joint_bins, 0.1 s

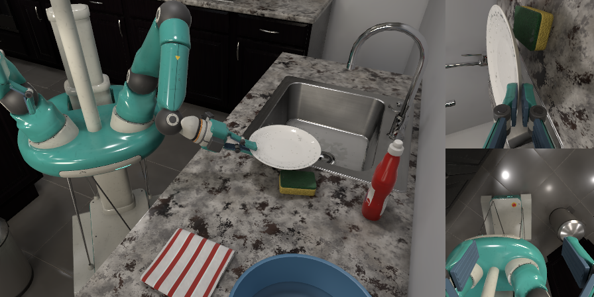R joints -26 17 75 -18 97 25, 435 -143 264, 0 0 -100, 0 -100 0, 96. L joints -2 30 111 -95 79 46, 519 413 93, 22 88 -42, -10 -41 -91, 4. Torso joints 507. Camera 1205 89 689, -74 26 -62, 33 94 0

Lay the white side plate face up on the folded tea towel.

128 128 128 128 128 128 255 120 132 127 126 127 128 0 128
